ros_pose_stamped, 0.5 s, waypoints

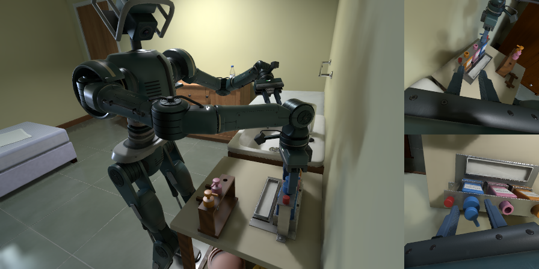R 607 -108 152, 0 0 -100, -34 94 0, 50. L 502 195 285, 42 -73 -53, -87 -49 -1, 30. Base. Camera 642 -641 546, -45 79 -42, 88 46 -8
right_pose: {position: {x: 0.6070, y: -0.1079, z: 0.1517}, orientation: {x: -0.174, y: 0.985, z: 0.000, w: 0.002}}
right_gripper: {position: 0.0504}
left_pose: {position: {x: 0.5019, y: 0.1946, z: 0.2849}, orientation: {x: 0.756, y: -0.443, z: 0.419, w: 0.239}}
left_gripper: {position: 0.0300}
base: {forward: 0.0000, left: 0.0000, turn_left: 0.000}

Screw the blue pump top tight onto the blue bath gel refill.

right_pose: {position: {x: 0.6070, y: -0.1080, z: 0.1412}, orientation: {x: -0.173, y: 0.985, z: 0.000, w: 0.002}}
right_gripper: {position: 0.0265}
left_pose: {position: {x: 0.5017, y: 0.1947, z: 0.2850}, orientation: {x: 0.757, y: -0.442, z: 0.418, w: 0.239}}
base: {forward: -0.0001, left: 0.0001, turn_left: 0.000}
